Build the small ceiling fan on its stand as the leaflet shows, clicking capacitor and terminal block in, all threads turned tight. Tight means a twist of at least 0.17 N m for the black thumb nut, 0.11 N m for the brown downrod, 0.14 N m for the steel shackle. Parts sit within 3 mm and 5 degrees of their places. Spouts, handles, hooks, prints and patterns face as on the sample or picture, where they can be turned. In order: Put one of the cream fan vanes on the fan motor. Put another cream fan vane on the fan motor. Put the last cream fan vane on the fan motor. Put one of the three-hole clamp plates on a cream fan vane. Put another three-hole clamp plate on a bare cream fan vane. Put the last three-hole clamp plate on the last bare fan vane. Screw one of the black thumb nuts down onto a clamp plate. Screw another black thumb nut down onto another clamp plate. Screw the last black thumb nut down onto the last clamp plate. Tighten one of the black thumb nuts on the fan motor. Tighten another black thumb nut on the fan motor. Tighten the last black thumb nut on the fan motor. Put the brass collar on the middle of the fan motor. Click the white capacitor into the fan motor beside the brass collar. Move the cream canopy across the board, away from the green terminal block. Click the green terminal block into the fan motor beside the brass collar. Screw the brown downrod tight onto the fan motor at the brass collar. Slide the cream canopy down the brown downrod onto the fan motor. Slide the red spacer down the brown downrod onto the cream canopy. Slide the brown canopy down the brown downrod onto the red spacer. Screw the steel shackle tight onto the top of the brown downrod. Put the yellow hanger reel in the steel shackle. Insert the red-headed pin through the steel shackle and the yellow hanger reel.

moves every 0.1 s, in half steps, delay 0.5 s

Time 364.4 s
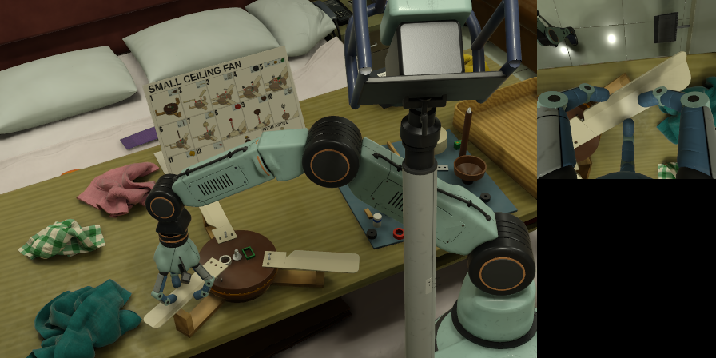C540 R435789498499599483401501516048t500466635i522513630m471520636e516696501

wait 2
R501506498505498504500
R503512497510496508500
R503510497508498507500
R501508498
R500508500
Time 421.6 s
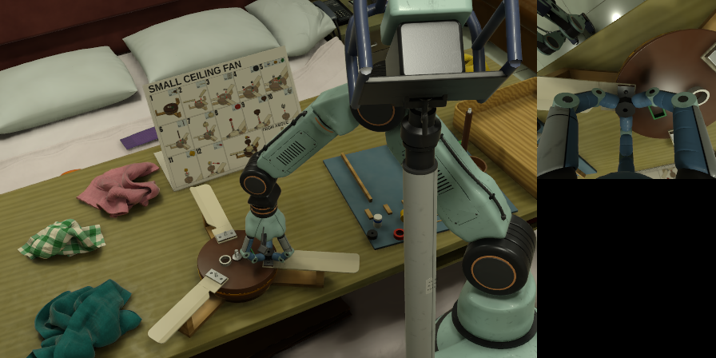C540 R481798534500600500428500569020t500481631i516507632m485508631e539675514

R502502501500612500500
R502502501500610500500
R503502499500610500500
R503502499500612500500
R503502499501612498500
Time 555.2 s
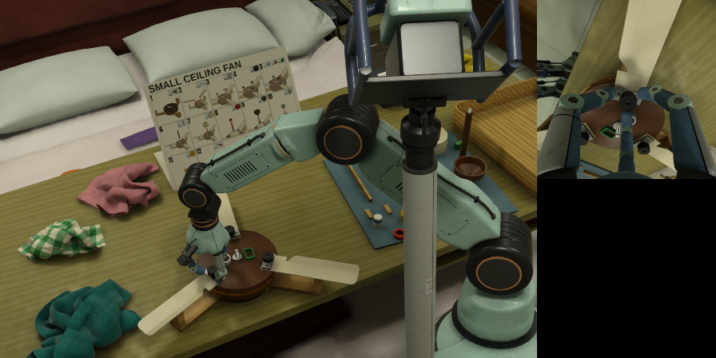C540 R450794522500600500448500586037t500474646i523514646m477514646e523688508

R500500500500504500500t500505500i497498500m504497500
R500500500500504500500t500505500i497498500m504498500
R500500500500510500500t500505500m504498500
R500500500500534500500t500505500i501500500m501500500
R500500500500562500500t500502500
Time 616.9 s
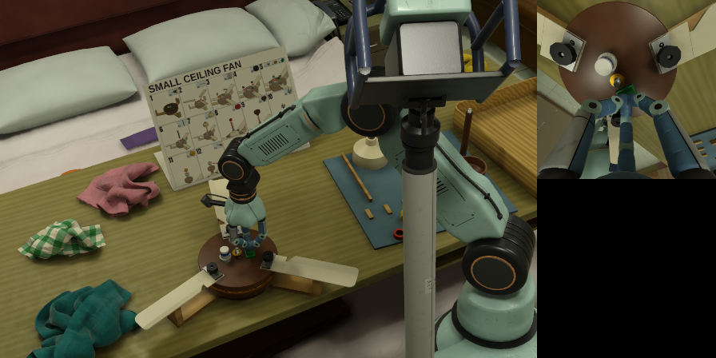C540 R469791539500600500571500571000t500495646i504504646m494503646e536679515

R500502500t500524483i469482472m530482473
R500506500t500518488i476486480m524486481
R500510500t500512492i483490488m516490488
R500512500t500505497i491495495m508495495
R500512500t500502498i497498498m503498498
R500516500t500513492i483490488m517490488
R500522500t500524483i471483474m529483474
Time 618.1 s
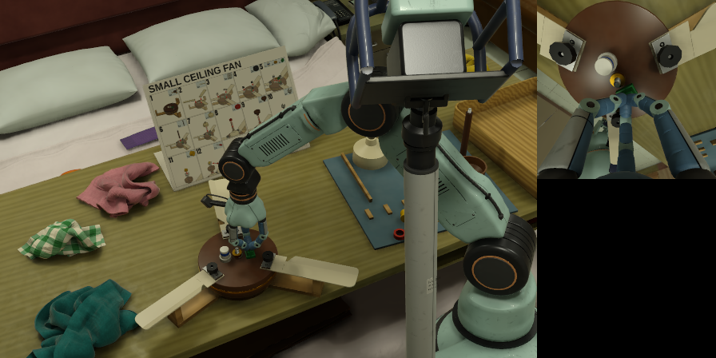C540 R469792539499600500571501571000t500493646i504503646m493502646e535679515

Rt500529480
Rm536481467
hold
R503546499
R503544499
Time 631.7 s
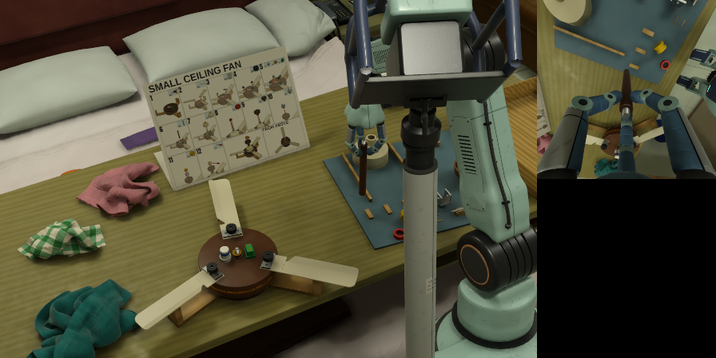C540 R534763584500600501520501402013t500485646i513507646m489507646e573661519

R395490434497472501500
R395490434497472501500
R393490433499472502500
R396488432499472502500
R404488438499472502500t500508496m509493495
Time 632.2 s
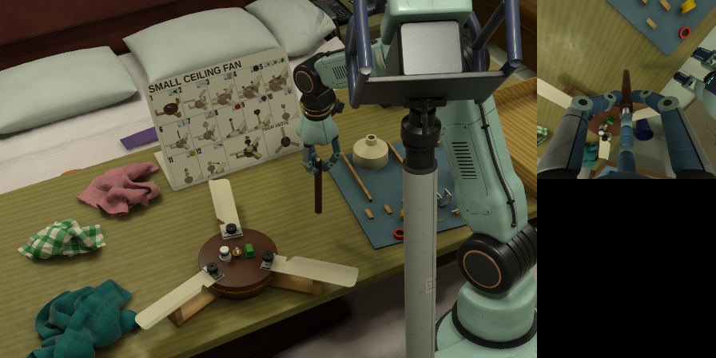C540 R506760566500600500545500411013t500485646i513507646m489507646e565662515

R413490443499472502500
R426492453499472502500
R440494461499474502500
R459496473499474502500
R474498483498476499500
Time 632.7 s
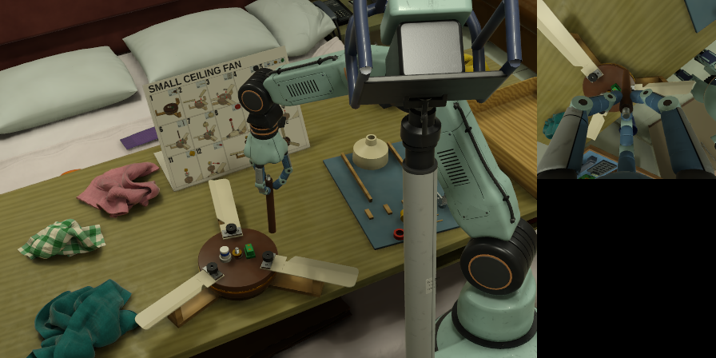C540 R478757548500600500567500426013t500485646i513507646m488507646e552667512

R486498492500484500500
R493498497499494502500
hold
hold
R500500500500500500500
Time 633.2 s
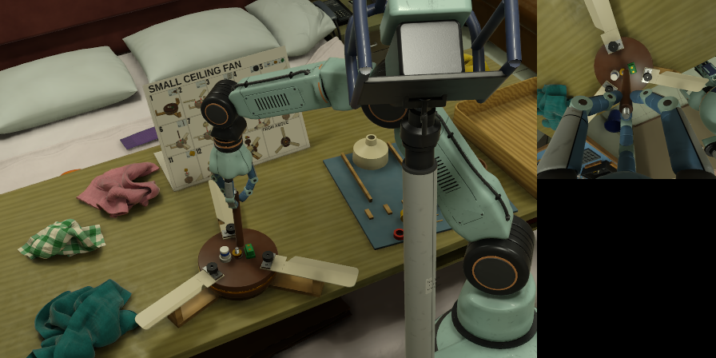C540 R464755538500600499583500445013t500485646i513507646m488507646e542672510

hold
hold
R499504497
R497508497501500498500
R499508497
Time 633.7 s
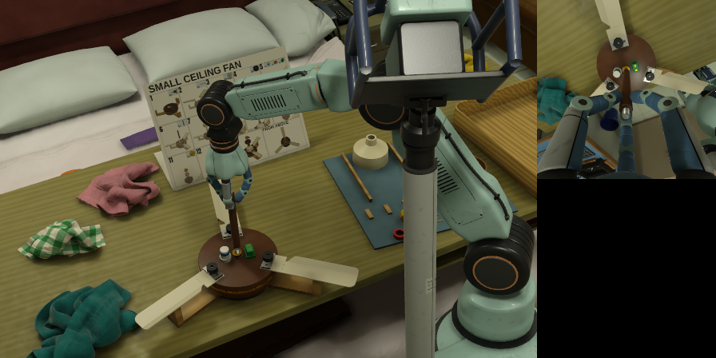C540 R463755537499600499585500447013t500485646i513507646m488507646e542672510

R500506500
R500506500
R500506500
R500506500
R500506500
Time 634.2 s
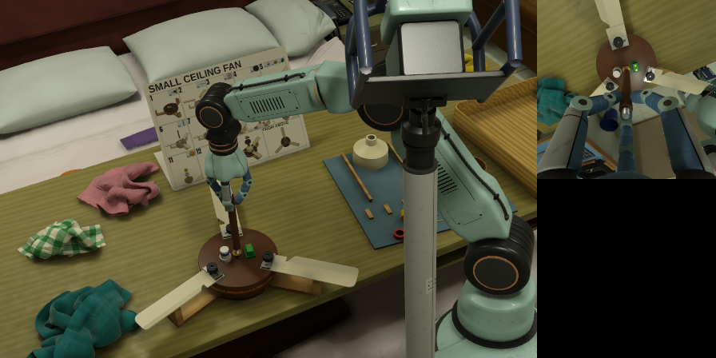C540 R463757537500600499585499447013t500485646i513507646m488507646e541673510

R500508500
R500508500
R500506500
R500504500
hold
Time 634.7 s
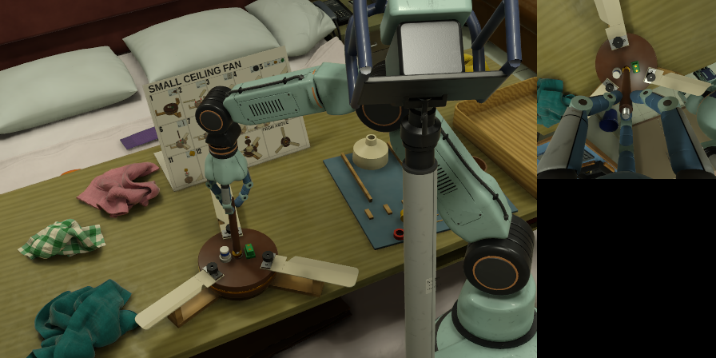C540 R462758537500600499585500447013t500485646i513507646m488507646e541673511

hold
R498504499500546500500t500509496i490493494m510493494
R498504499502594501500m511493494
R497504501502610501500
R497504501500614500500m510493494
R497504501500614500500
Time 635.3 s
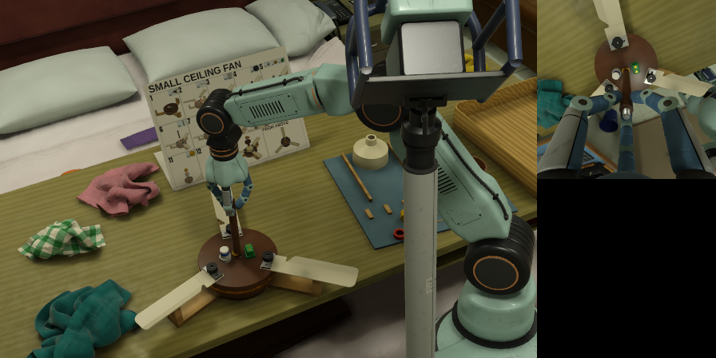C540 R463760537500600499585500447013t500485646i513507646m488507646e541673511

R499504502500614500500
R499504502500612500500
R499504502500614500500
R499504502501614498500
R499502502500612500500
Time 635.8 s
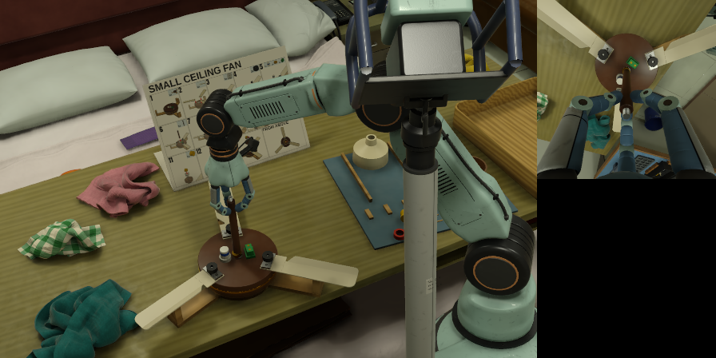C540 R462760537500600500515500401013t500485646i513507646m489507646e541673511

R499504502500614500500
R501504503500614500500
R501504503500614500500
R502504501500614500500
R502504501500614500500i488495494m509492495
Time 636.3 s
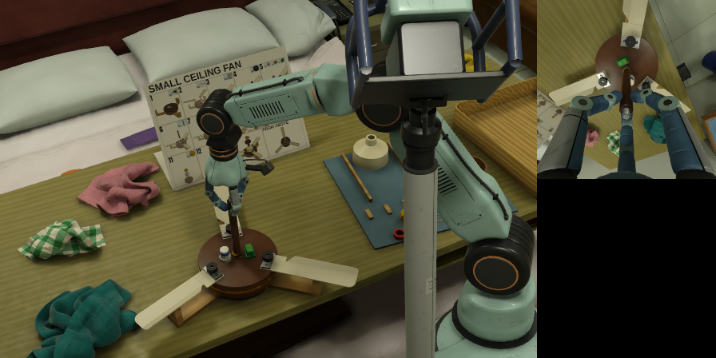C540 R462760537500600500422500437013t500485646i513507646m489507646e540673511

R502504501500612500500
R500502500500612500500
R500504500500614500500
R503504499500614500500
R503502499500612500500
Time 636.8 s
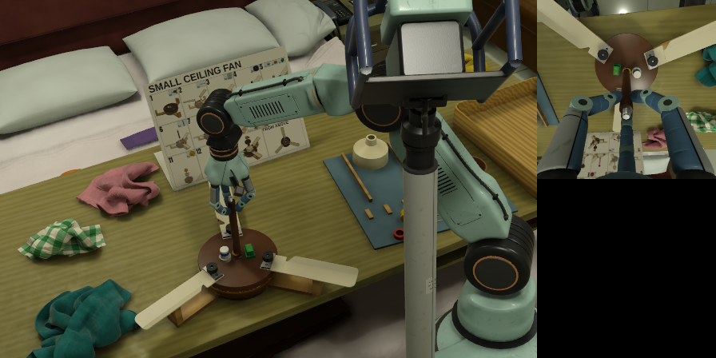C540 R463760538500600500407500537013t500485646i513507646m489507646e541673511

R501504498501614498500
R501504498501614498500
R501504498502612501500
R501504498502612501500
R499502497500612500500
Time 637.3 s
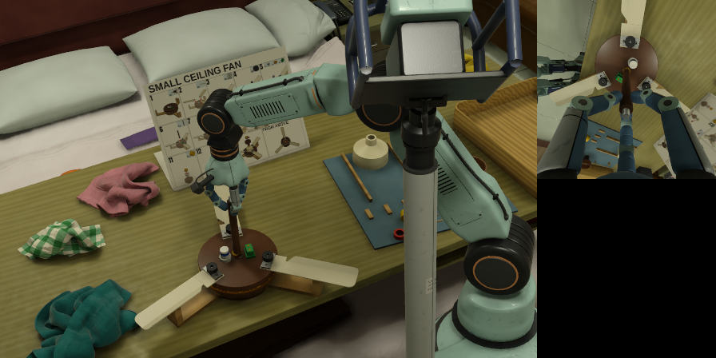C540 R463760537500600500485500599013t500485646i513507646m488507646e541673511

R498504499500612500500i490494494
R498504499500614500500
R499504497500606500500
R498504499500566500500
hold
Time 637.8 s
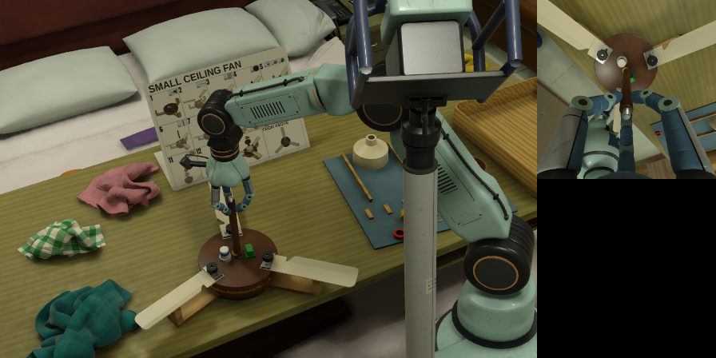C540 R463760537500600500579500562013t500485646i513507646m488507646e541673511

hold
hold
Rt500505498i495497498m505496498
R500504500500496500500t500499500i499500500m501500500
R500504500500494500500t500498500i502501500m498501500
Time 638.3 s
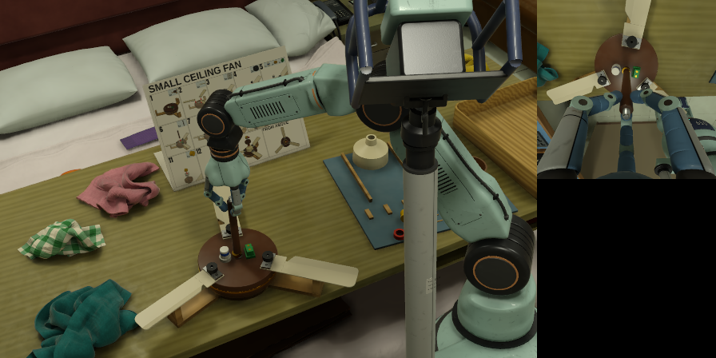C540 R463760537500600500599500485013t500485646i513507645m488507646e541673511

R498504499500486500500t500496500i503502500m497502500
R497504501500450500500
R499500502500410500500t500499500m498501500
R499498502500390500500m497502500
R500500500500388500500t500499500m497501500
R500500500500388500500i501500500
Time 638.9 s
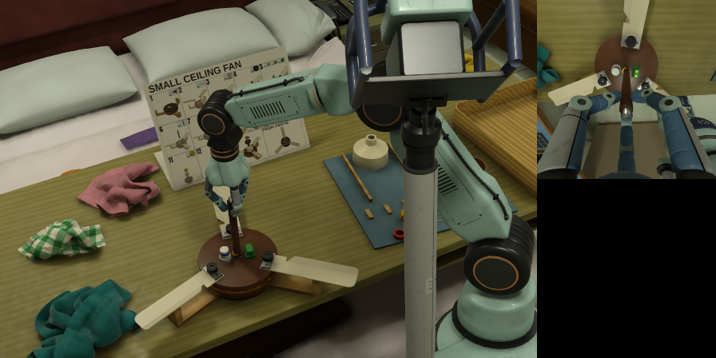C540 R463760537500600500599500490017t500483646i515508646m487508647e541673511

R500500500500388500500i501501501
R500500500500388500500
R500500500498388499500
R500500500498386499500
R500500500500388500500
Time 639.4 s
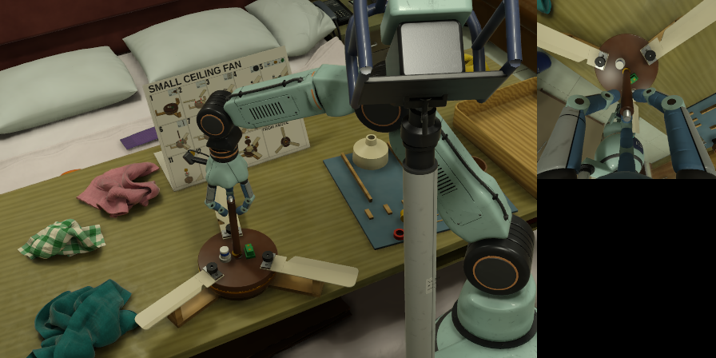C540 R463761537500600500566500575023t500480646i516509646m483510647e541673511

R500500500500388500500
R500500500500386500500
R500500500500388500500
R500500500498388499500
R500500500498386499500
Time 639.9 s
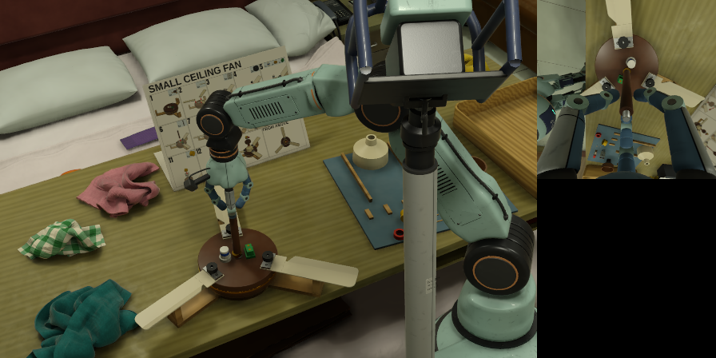C540 R463761537500600500467500594024t500480646i517510647m483510647e541673511

R499500502500388500500
R500500500500388500500
R500500500500388500500
R500500500500386500500
R500500500500388500500
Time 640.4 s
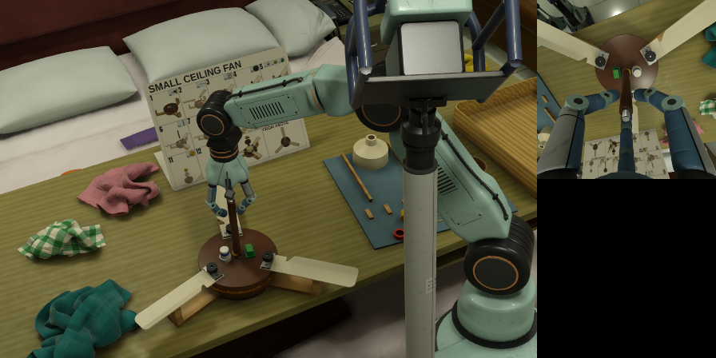C540 R463760537500600500401500517024t500480646i517510647m483510647e541673511

R500500500500386500500
R500500500500386500500
R500500500500388500500
R500500500500388500500
R500500500500388500500
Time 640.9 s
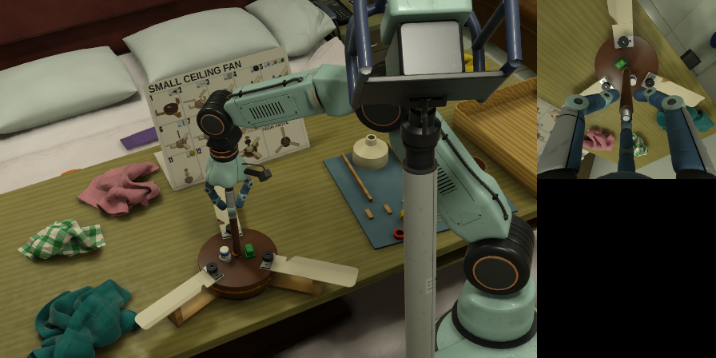C540 R462760537500600500436500423024t500480646i517510647m483510647e541673511

R500500500500388500500
R500500500500388500500
R500500500500394500500
R500500500500434500500
R500500500500476500500
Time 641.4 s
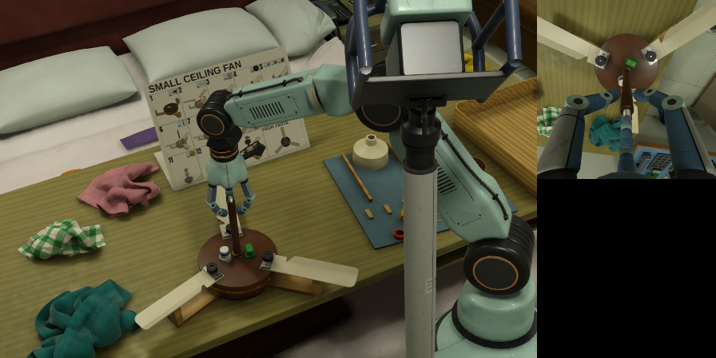C540 R462760537500600500536500407024t500480646i517510647m483510647e541673511

hold
hold
R500500500500504500500t500504501i495497500m505498500
R500500500500506500500
R500500500500508500500t500504501i495497500m505497500
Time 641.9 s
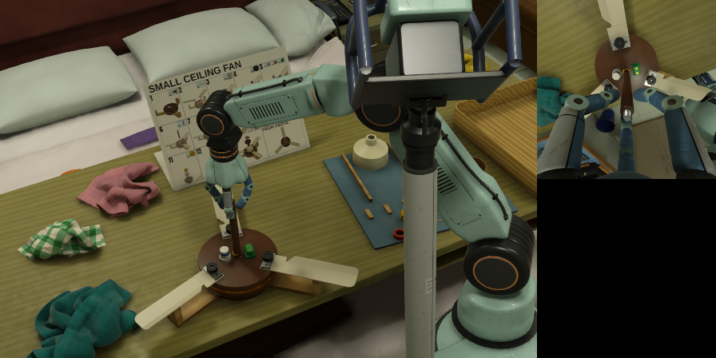C540 R462760537500600500588500453024t500480646i517510647m483510647e541673511

R500500500500514500500t500506500i495497500m505497500
R500500500500550500500t500506499i499499499m501499499
R500502500500590500500t500503499i496498498m503498498
R500502500500608500500t500505497i491495495m508495496
R500500500500614500500t500509495i486493493m512492493
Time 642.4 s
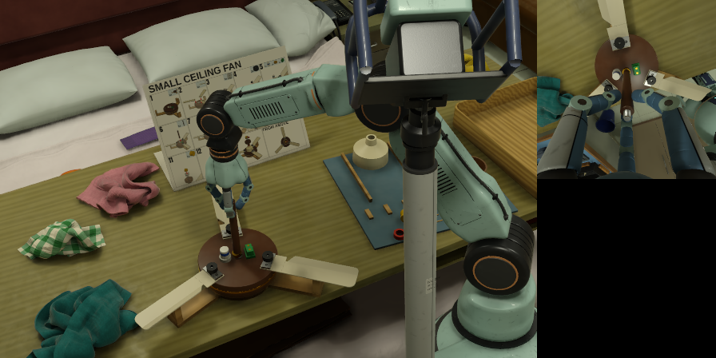C540 R462760537500600500587500450017t500484647i514508647m486508647e541673511

R500500500500614500500t500510495i485492492m513491493
R500500500500612500500t500510495i485493492
R500500500500610500500
R500500500500612500500i485494492
R500500500501614498500
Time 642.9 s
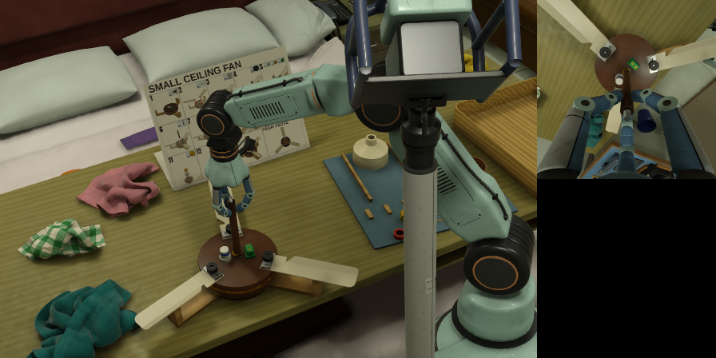C540 R463761537500600500527500404014t500486647i514507647m488508647e541673511

R500500500501614498500
R500500500500612500500
R500500500502614501500
R500500500502612501500
R498500499500612500500
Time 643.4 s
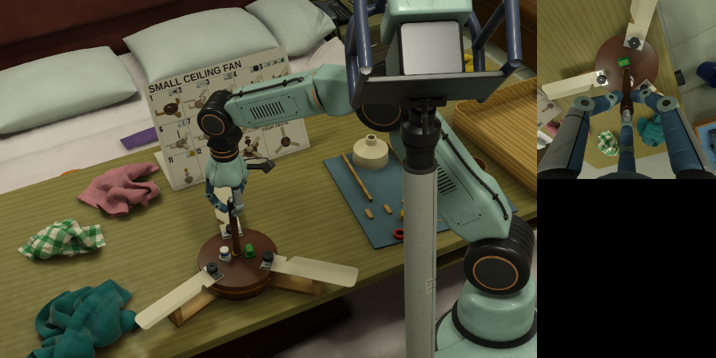C540 R463761537500600500430500429013t500486647i513507647m488507647e540673511

R498500499500614500500
R500500500500612500500
R500500500502612501500
R500500500502612501500
R500500500500612500500
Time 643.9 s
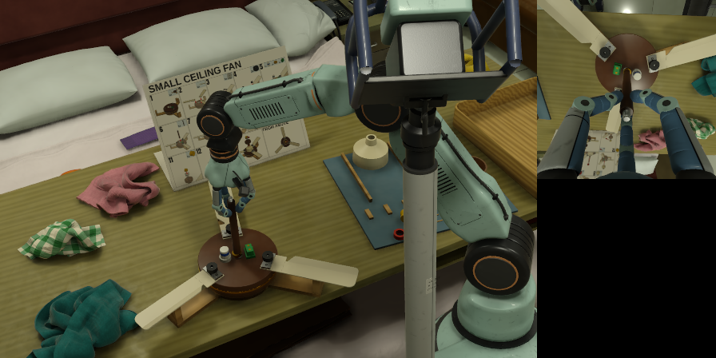C540 R463761537500600500403500526013t500486647i513507647m488507647e540673511

R500500500499612502500
R500500500502612501500
R500500500502614501500
R500500500500612500500
R500500500500614500500
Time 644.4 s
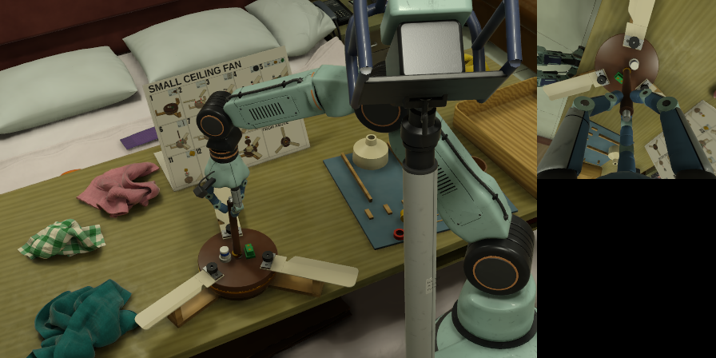C540 R463761537500600500475500597013t500486647i513507647m488507647e540673511

R500500500500612500500
R500500500502612501500
R500500500502612501500
R500500500500604500500
R500500500500566500500
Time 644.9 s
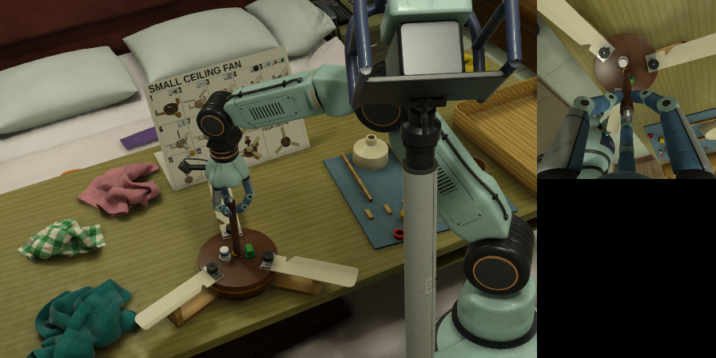C540 R463761537500600500572500570013t500486647i513507647m488507647e540673511

R500500500500524500500i486495493
hold
hold
R500500500500498500500t500508497i489496495m510494495
R500500500500496500500t500503499i496499499m503498499
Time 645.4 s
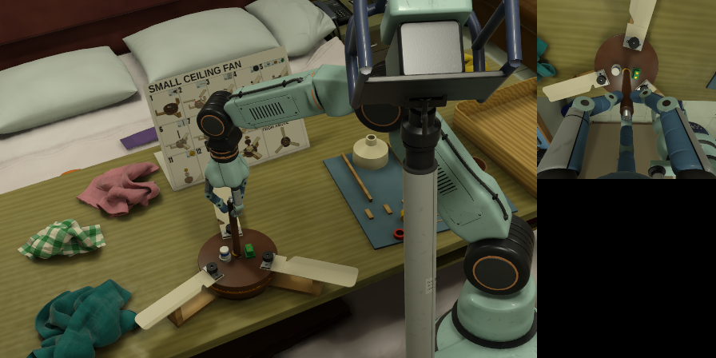C540 R463761537500600500599500487013t500486647i513507647m488507647e540673511

R500500500500494500500t500499500i501500500m499501500
R500500500500488500500t500497500i503501500m497502500
R500500500500450500500t500495499i504502499m496502499
R500500500500410500500t500494499i505503499m495503499
R500500500500392500500t500496500i503502500m497502500
